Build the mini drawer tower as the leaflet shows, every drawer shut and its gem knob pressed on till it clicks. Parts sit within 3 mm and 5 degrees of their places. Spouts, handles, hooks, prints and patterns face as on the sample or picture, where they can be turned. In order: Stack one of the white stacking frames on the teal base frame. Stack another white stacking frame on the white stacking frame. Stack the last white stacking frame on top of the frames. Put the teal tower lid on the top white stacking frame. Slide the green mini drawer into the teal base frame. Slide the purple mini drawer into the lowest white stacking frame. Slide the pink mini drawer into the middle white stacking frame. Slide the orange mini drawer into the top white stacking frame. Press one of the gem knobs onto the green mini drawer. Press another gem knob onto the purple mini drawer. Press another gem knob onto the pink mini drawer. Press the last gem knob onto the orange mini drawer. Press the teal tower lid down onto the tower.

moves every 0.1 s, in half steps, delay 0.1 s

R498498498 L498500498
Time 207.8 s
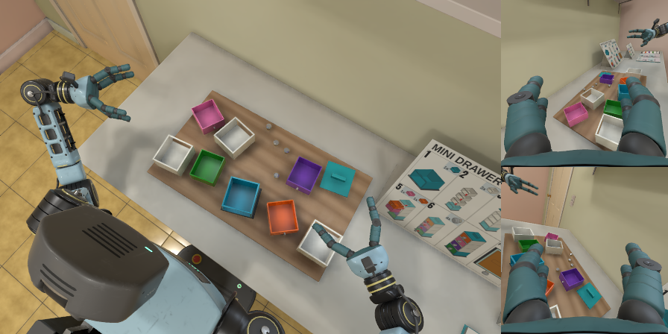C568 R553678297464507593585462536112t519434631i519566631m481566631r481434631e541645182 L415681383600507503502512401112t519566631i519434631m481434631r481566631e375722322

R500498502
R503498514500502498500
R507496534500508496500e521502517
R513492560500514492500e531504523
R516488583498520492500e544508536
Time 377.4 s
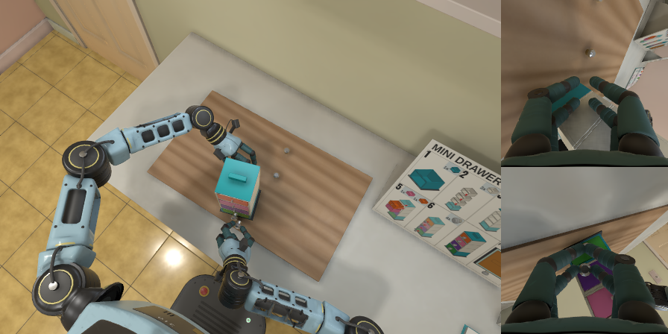C568 R486735299495570572416459534000t518494630i519507630m481517631r481484631e560702229 L497730348560569460568429480012t519514631i519486631m481485631r481514631e404672326

R477506517505486484500
R488502509504492492500
hold
R500500498
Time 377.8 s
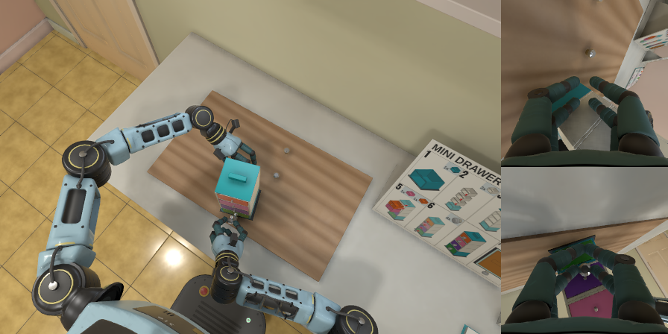C568 R482736302495568573410466526000t518494630i519507630m481517631r481484631e556702234 L497730348560569460568429480012t519514631i519486631m481485631r481514631e404672326

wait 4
R500500498
hold
hold
hold
R504490500 L497498488
R508480504 L495498480
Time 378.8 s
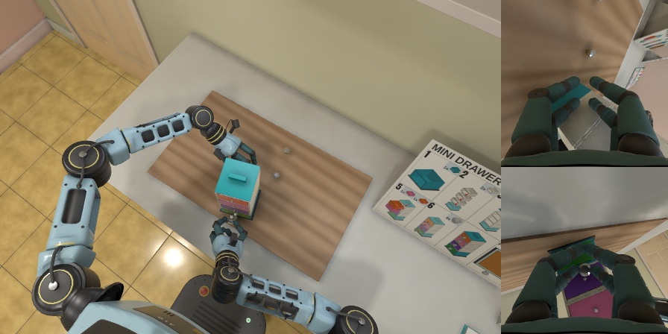C568 R482736302495568574410465526000t518494630i519507630m481517631r481484631e556702234 L497730348560569460568429480012t519514631i519486631m481485631r481514631e404672326

R510478508 L493498476
R511484512 L495498480
R507492512 L497498486
R504498510
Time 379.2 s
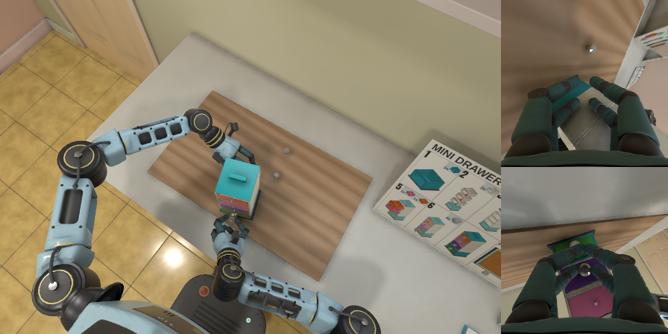C568 R484733304495568574410465526000t518494630i519507630m481517631r481484631e557701235 L496730345560569461568429480012t519514631i519486631m481485631r481514631e401672326

R504500510 L500498496
R504498508
R504498506e502488506
Re502492504 Lm500500499r500501500
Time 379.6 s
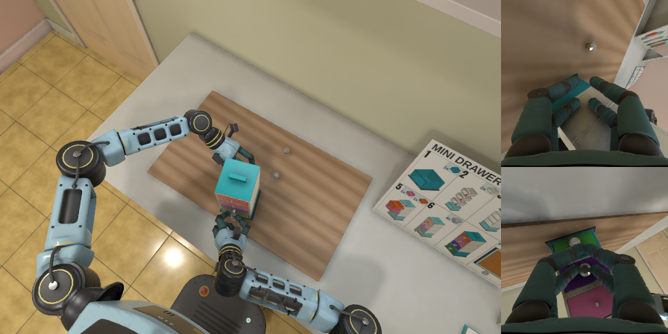C568 R485733306495568573410465526000t518494630i519507630m481517631r481484631e557700235 L496730345560569460568429480012t519514631i519486631m481485631r481514631e401672326

hold
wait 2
Rt500501499i500497499
Rt500497500i500501500m500497499r500502499
R500500498t500490501i500509501m500501500r500498500
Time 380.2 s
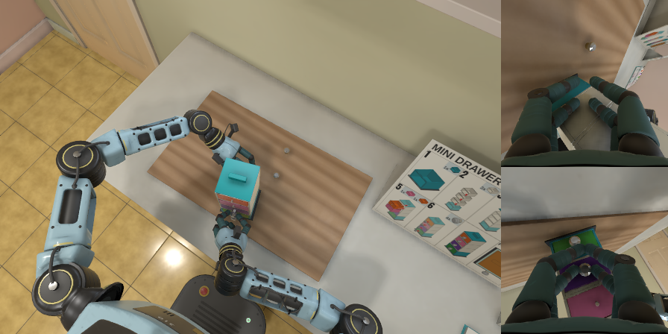C568 R485733306495568574410465526000t518494630i519507630m481517631r481484631e557699236 L496730345560569460568429480012t519514631i519486631m481485631r481514631e401672326

Rt500486501i500514501m500503501r500496501
Lm500501500
Rm500502500
Ri500503500
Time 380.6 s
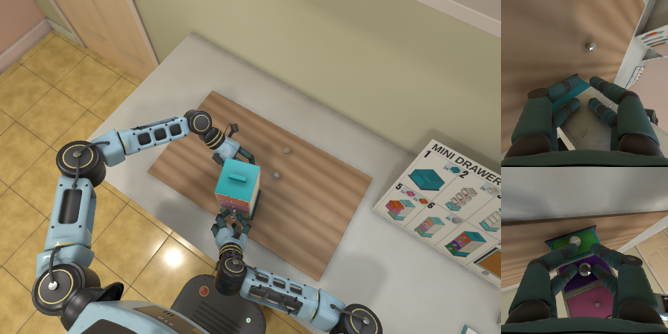C568 R485733307495568574410465526021t518481631i519518631m481519631r481481631e557699236 L496730345560569460568429480012t519514631i519486631m481485631r481514631e401672326

hold
R498498494t500501500i500499500
R493498480i500499500 Lm500500501
R491500468t500506500i500494500m500495500r500506500 Lr500501501
R493500472
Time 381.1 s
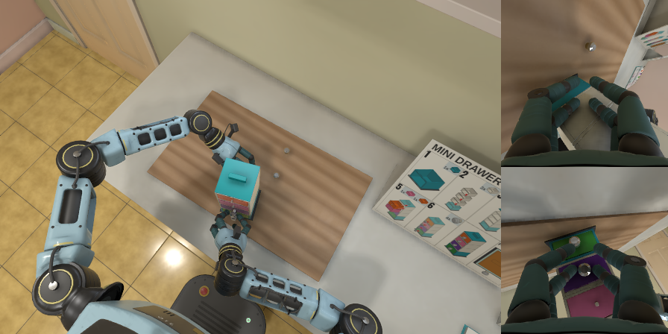C568 R484733306495568574410465525024t518480631i519520631m481520631r481480631e557699235 L496730345560569460568429480012t519514631i519486631m481485631r481515631e401672326

Rt500506500i500494500m500495500r500506500
R500500496t500506500i500494500m500495500r500506500
Rt500506500i500494500m500495500r500506500
Rt500506500i500494500m500495500r500506500 Lm500500499
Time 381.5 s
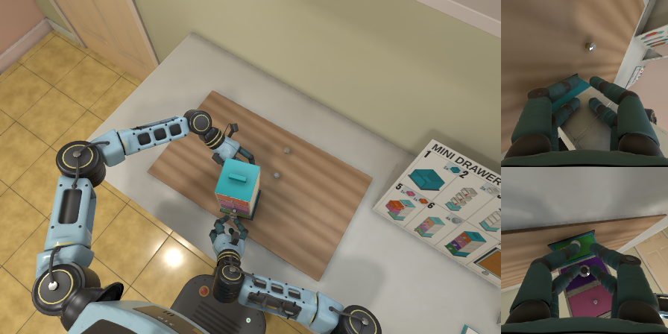C568 R483733303495568574410465526011t518487631i519514631m481515631r481487631e557700235 L496730345560569460568429480012t519514631i519486631m481485632r481515632e401672326

Rt500506500i500494500m500495500r500506500
Rt500505500i500494500m500495500r500506500
Rm500495500
R500498500m500495500 L500498494r500500499
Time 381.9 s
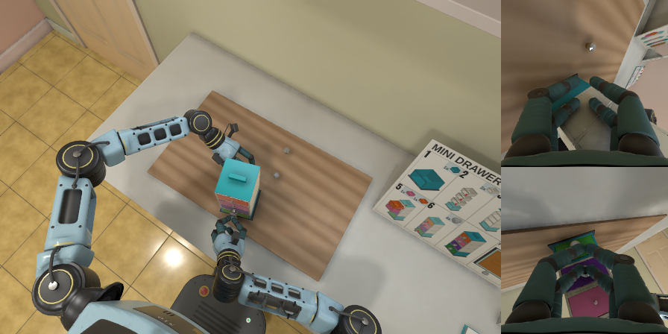C568 R483733303495568574410465526000t518494632i519508632m481509631r481493632e557700235 L496730345560569460568429480012t519514631i519486631m481485631r481515632e401672326

R502498508t500505498i500493497m500495498r500507497 L500500490
R505498514t500506497i500492496m500495497r500508496 L497502486m500501500
R509500518m500495497 L497504480r500501500
R509500522t500505498i500493497 L497504476
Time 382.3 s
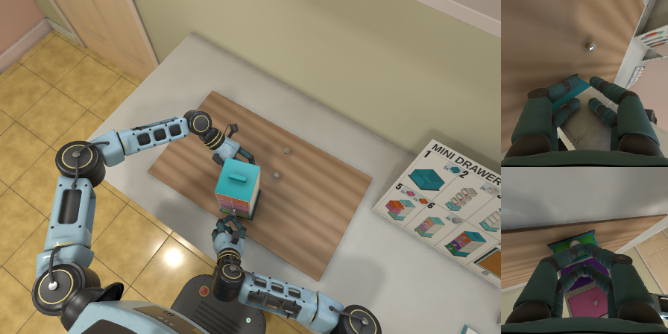C568 R483733303495568573410465525000t518495632i519507632m481508631r481494632e557700235 L496730344561569461568429480012t519514631i519486631m481485631r481514631e400672326

R511500524 L497506474
R511498524 L499506472
R511498524502502498500t500504498i500494497r500507498
Lm500499501
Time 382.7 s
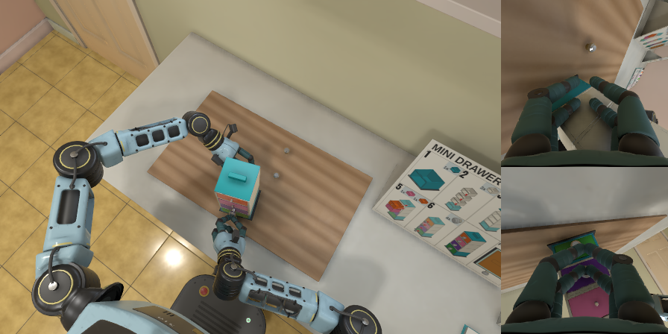C568 R483733304494568573410465525000t518495632i519507632m481509631r481495631e557700235 L496730345562569463567429479012t519514631i519486631m481486631r481515631e399672325

Lr500499501
hold
R513500519t500503498
R513500517i500494497 L499506474
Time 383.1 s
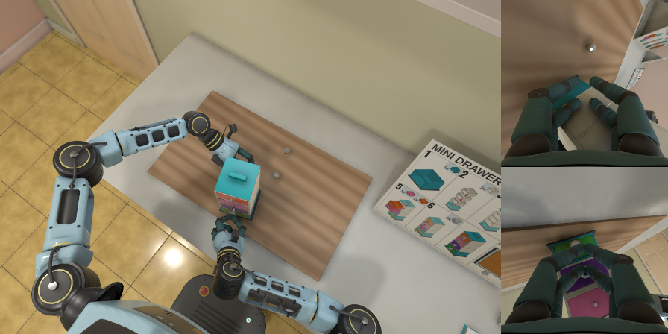C568 R483733304494568573409466525000t518495631i519507631m481509630r481494631e557700235 L496730345562569463567429480012t519514631i519486631m481486631r481515631e399672325

R511502512i500495497 L499506480m500498501r500499500
R506502506 L499504484
R504500500i500495498 L500502490
R502498498t500503499i500495498 L500500496r500498500
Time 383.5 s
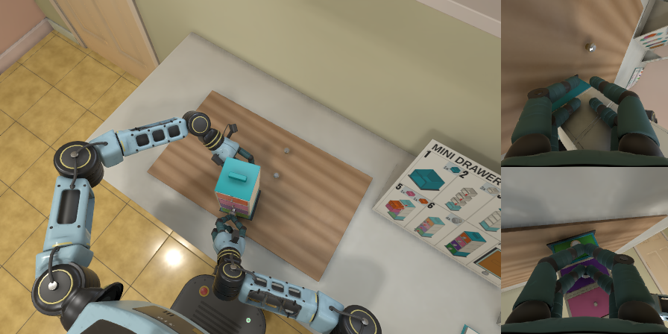C568 R483733304495567574409466525000t518495631i519507631m481509630r481494631e557700235 L496730345561569462567429480012t519514631i519486631m481486631r481515631e400672326

R500496494 L502498500
R497496488i500495498 L502496506m500497501
R497498480500502502500 L505494516
R501500474500504504500t500502499 L507488522m500499500
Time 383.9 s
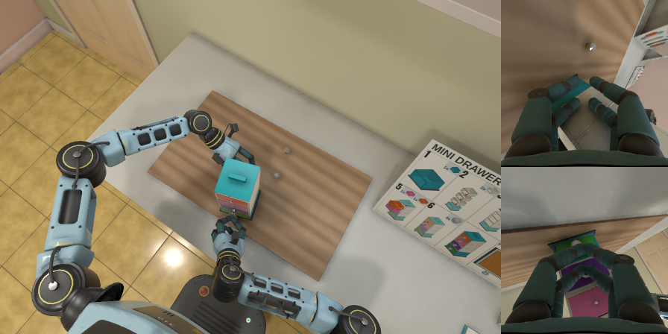C568 R483733303495567574410466525000t518495631i519507631m481508631r481496631e557701235 L496730345560569460568429480012t519514631i519486631m481485632r481514631e401672326

R513504471498508510500 L509474522m500501499r500501500
R527508473499514516500t500500499i500497499m500496499r500504498 L507458516
R543514476499520524500t500492500i500506500m500504500r500495499 L504446508e508474504
R555516482499524528500t500482500i500516500m500513500r500484500 L502444498
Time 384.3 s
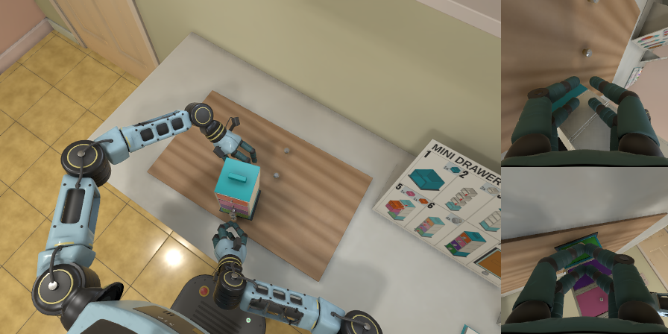C568 R485734299495568573413461530000t518494631i519507631m481508631r481495631e559702231 L497727349560569460568429480012t519514631i519486631m481485631r481514631e404672326

R562516487497528532500t500481500i500520500m500516500r500481500 L497450488
R562514495497530534500t500487500i500515500r500484500 L495464484
R560512503499530534500i500507500e528492443
R559510512499530534500t500499500e524490451 L498492494
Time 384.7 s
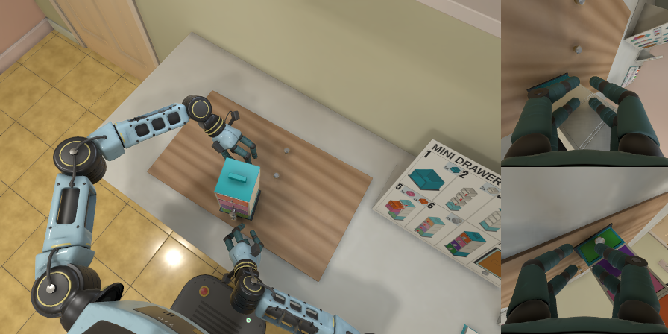C568 R495736297494568573427447543033t518475631i519524631m481522631r481479631e565702219 L497718348560569461568429480012t519514631i519486631m481485631r481515631e402667326

R557506520499530534500e518490461
R555504524498530536500e513492467
R551500528500530536500t500501500e509494476
R547498532499530534500
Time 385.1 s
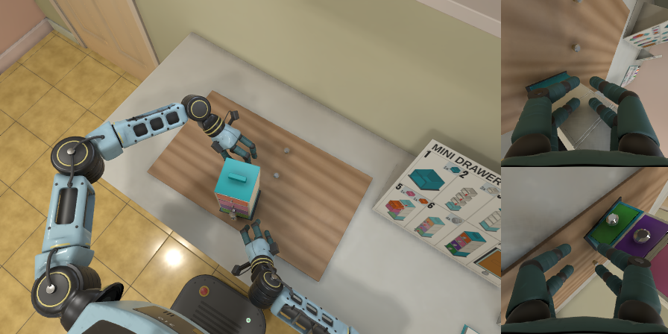C568 R505738300493567574449434555036t518474631i519526631m481524631r481475631e568701211 L497717348560569461568429480012t519514631i519486631m481485631r481515631e402667326

R546496538499530534500i500499500
R544494542499530534500
R542494544499530534500
R540494544499530534500
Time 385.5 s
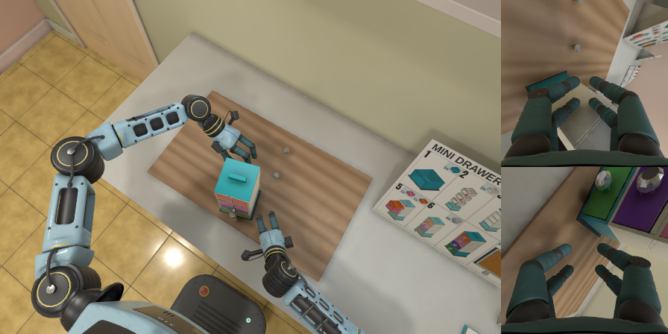C568 R514738307492567574475427563034t518475631i519525631m481524631r481475631e569701209 L497717348560569460568429480012t519514631i519486631m481485631r481515631e401667326

R536492545499530534500
R532490547500530536500
R530490549500530536500
R528492549501530534500
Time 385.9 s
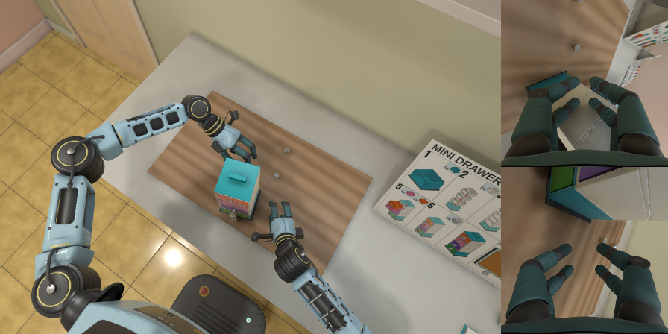C568 R521737315492566575504425566034t518475631i519525631m481524631r481475631e568702211 L497717348560569460568429480012t519514631i519486631m481485631r481515631e401667326

R526492551501530534500
R522490551499530534500e483508531
R520490553500530536500e481508535
R518490553499530534500e480510537
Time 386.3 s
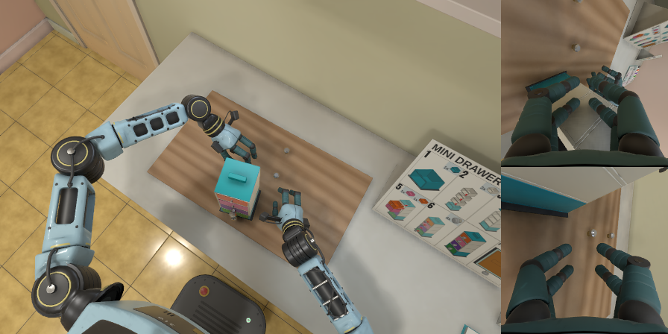C568 R525735325491564576532429563034t518475631i519525631m481524631r481475631e565704215 L497717348560569460568429480012t519514631i519486631m481485631r481515631e401667326

R514492555501530534500e476514539
R512492556499530534500
R510492556500530536500
R508492556500530536500
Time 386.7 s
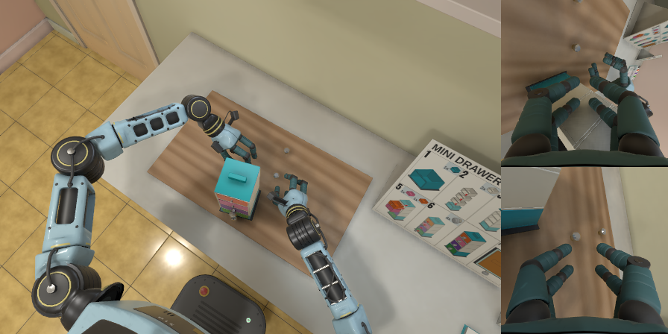C568 R528734335492563577557439556034t518475631i519525631m481524631r481475631e561706222 L497717348560569460568429480012t519514631i519486631m481485631r481515631e401667326

R506494558502530536500
R504494558501530534500
R504494558501530534500
R503494560501530534500
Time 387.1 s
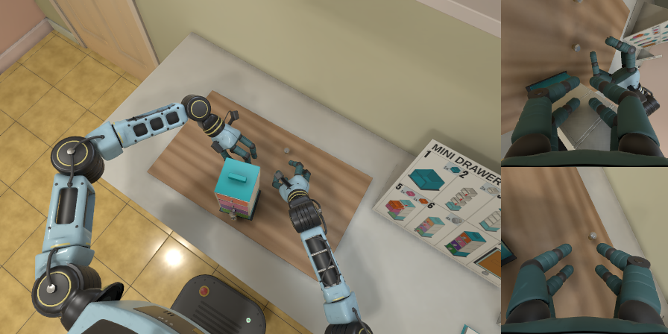C568 R529733346492562578578455544034t518475631i519525631m481524631r481475631e555708229 L497717348560569460568429480012t519514631i519486631m481485631r481515631e401667326

R503494560501528534500
R501496560499528534500
R501496560500530536500
R500496558501530534500
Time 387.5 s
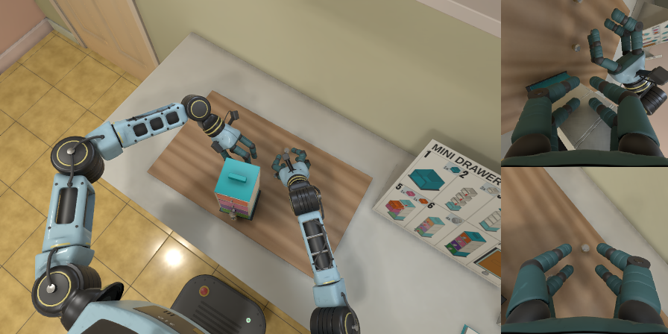C568 R530733357492561579592474529034t518475631i519525631m481524631r481475631e547708238 L497717348560569460568429480012t519514631i519486631m481485631r481515631e401667326

R500494556501528532500
R500496548501524526500
R502496536501518520500
R501498522501512514500
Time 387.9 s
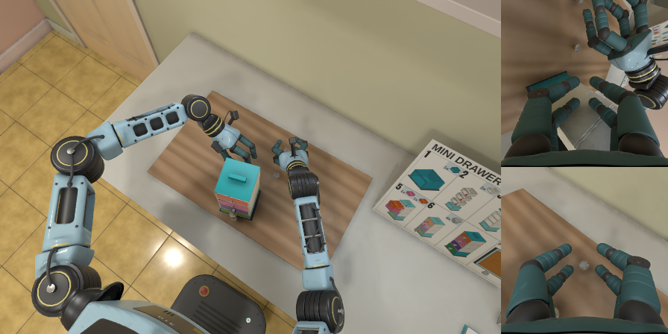C568 R530732367494560580599494513034t518475631i519525631m481524631r481475631e539704247 L497717348560569460568429480012t519514631i519486631m481485631r481515631e401667326

R500496510
hold
R500496498502502500500
R500498496
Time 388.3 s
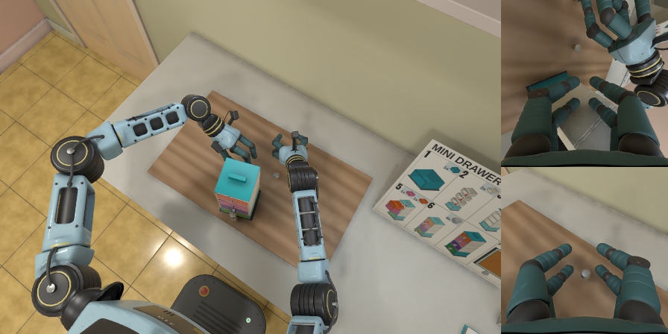C568 R530732371494559580600500508034t518475631i519525631m481524631r481475631e536702249 L497717348560569460568429480012t519514631i519486631m481485631r481515631e401667326

hold
hold
R502510496
R502524496
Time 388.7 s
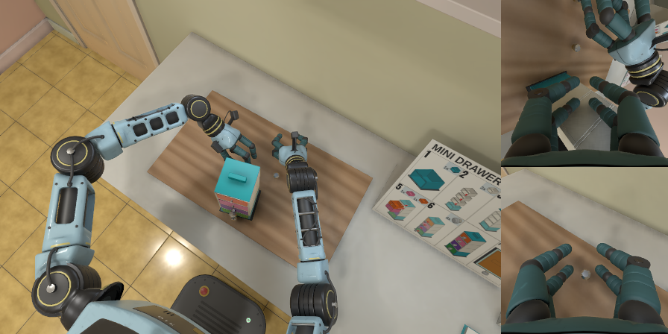C568 R530732371495559581600500507034t518475631i519525631m481524631r481475631e536703249 L497717348560569460568429480012t519514631i519486631m481485631r481515631e401667326

R502540496
R502546496
R502542496
R500532496t500505500i500495500m500495500r500505500
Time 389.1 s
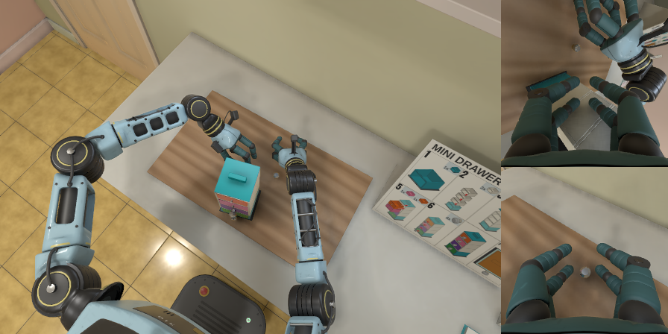C568 R530738371495559581600500507034t518475631i519525631m481524631r481475631e535704249 L497717348560569460568429480012t519514631i519486631m481485631r481515631e401667326

R500518496
R500508496i500495500m500495500r500505500
Rt500505500i500495500m500495500r500505500
Ri500495500m500495500r500505500
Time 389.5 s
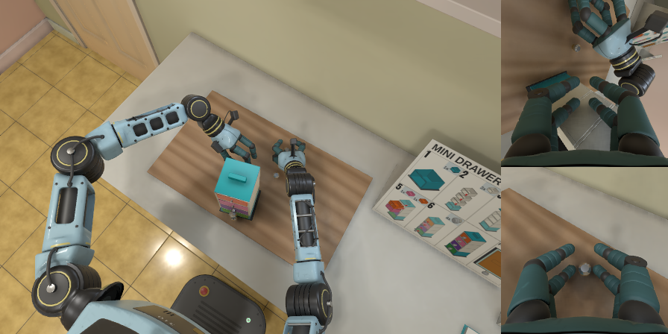C568 R530743371495559581600500507025t518479631i519521631m481520631r481479631e534704249 L497717348560569460568429480012t519514631i519486631m481485631r481515631e401667326

Rt500505500i500495500m500495500r500505500
Rt500505500i500495500m500495500r500505500
Rt500505500i500495500m500501500r500500499
Rt500505500i500495500m500501500r500499500
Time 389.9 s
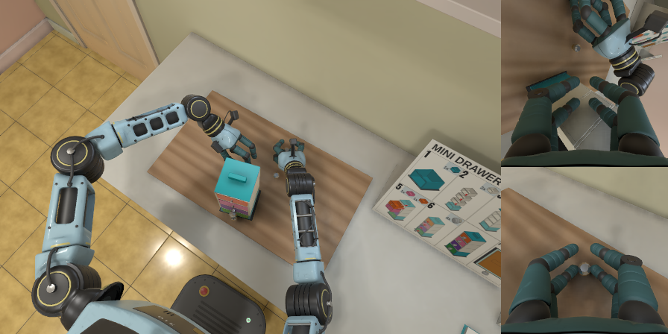C568 R530743371495559581600500507014t518485631i519515631m481516631r481483631e534704249 L497717348560569460568429480012t519514631i519486631m481485631r481515631e401667326

Rt500505500i500495500
Rt500505500i500495500
Rt500505500i500495500
Rt500505500i500495500r500501500
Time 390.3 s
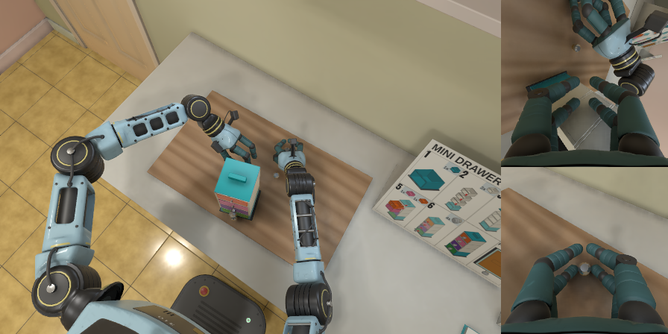C568 R530743371495559581600500507002t518491631i519509631m481518632r481482631e534704249 L497717348560569460568429480012t519514631i519486631m481485631r481515631e401667326

Rt500502499i500496498m500494498r500506498
R500496496t500505497i500491495m500488496r500512496
Rt500501499i500498499m500498499r500501499
Rt500504499i500494498m500495498r500505498
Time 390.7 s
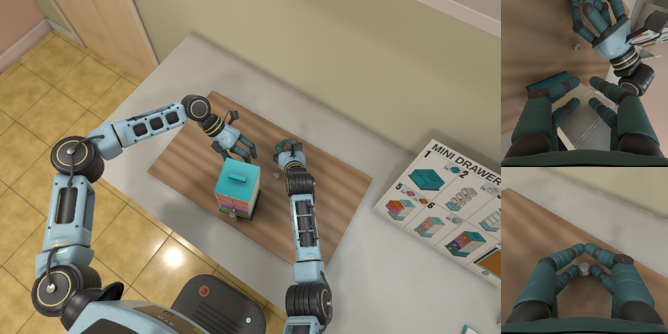C568 R530743371495559581600500507000t518494631i519506631m481516631r481484631e534704249 L497717348560569460568429480012t519514631i519486631m481485631r481515631e401667326

hold
Ri500494498r500505499
R500490494
R500476494500498500500e512492499
R499468488500496496500t500503499i500495498e520494495
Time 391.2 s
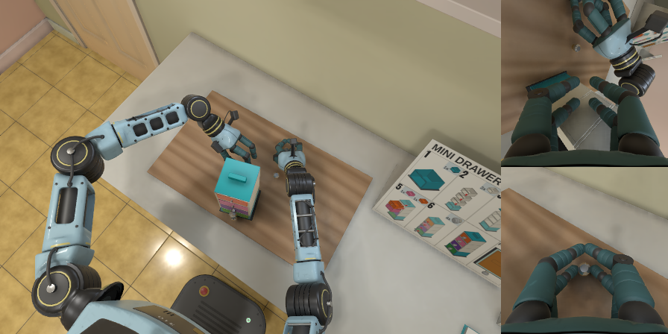C568 R530742371495559581600500507000t518494631i519507631m481516631r481483631e534704249 L497717348560569460568429480012t519514631i519486631m481485631r481515631e401667326

R501466480502492492500
R503472468501488486500
R502480452503480480500
R501486440503474474500
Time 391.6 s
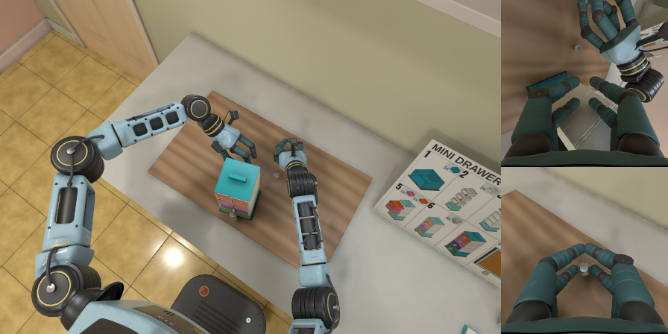C568 R530737368494559581599495511000t518494631i519507631m481516631r481483631e538705247 L497717348560569460568429480012t519514631i519486631m481485631r481515631e401667326

R501490430503470470500
R501492424503468466500
R499494422505466466500t500502499
R497496424505466466500i500496498
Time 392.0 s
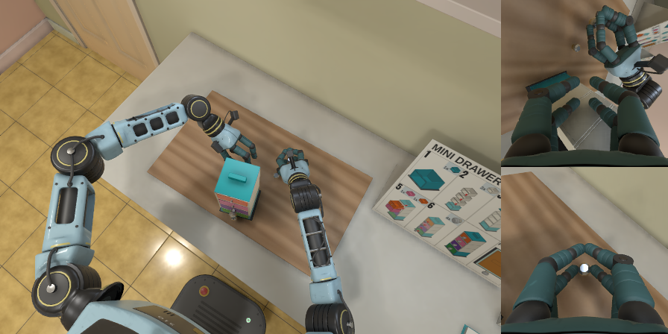C568 R531735357491558581594478526000t518494631i519507631m481516631r481483631e547709237 L497717348560569460568429480012t519514631i519486631m481485631r481515631e401667326

R497496424505466466500
R497496424505466466500
R497496424505466466500e550482442
R499494424505466466500
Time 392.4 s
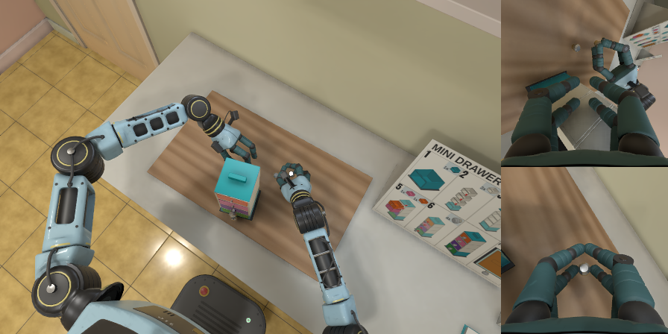C568 R530734344487558580580458543000t518494631i519507631m481516631r481483631e556710225 L497717348560569460568429480012t519514631i519486631m481485631r481515631e401667326

R499494424505466466500i500496498
R497496424507466466500
R497496424507466466500t500502498
R497496424507466468500
